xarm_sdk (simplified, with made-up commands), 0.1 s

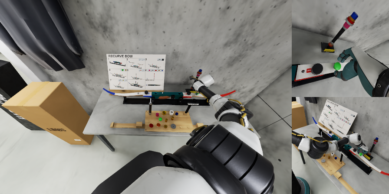R 313 -791 149, 1 -2 -100, 34 -94 2, 37, tips 15 21 124, 24 73 126, 6 73 125, -10 40 65, -21 38 57. Base. Head -34 47. Camera 57 -53 756, 56 -38 -73, -57 -82 0
arm.set_servo_cartesian([312.6, -791.1, 148.5, 178.9, 0.1, 19.9])
arm.set_gripper_position(328)
arm.move_thumb(15.2, 20.8, 124.5)
arm.move_index(24.0, 73.0, 125.6)
arm.move_middle(6.1, 72.8, 125.2)
arm.move_ring(-9.8, 40.0, 65.1)
arm.move_little(-21.0, 38.4, 57.4)
base.move(0.0, 0.0, 0.0)
head.move(-34.4, 47.0)

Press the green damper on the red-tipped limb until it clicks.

arm.set_servo_cartesian([321.7, -779.4, 166.1, 179.4, 0.3, 24.9])
arm.set_gripper_position(362)
arm.move_thumb(15.2, 18.5, 124.5)
arm.move_index(24.0, 74.5, 125.6)
arm.move_middle(6.1, 74.4, 125.2)
arm.move_ring(-9.9, 40.2, 65.5)
arm.move_little(-21.0, 38.4, 59.1)
base.move(0.1, 0.0, 0.0)
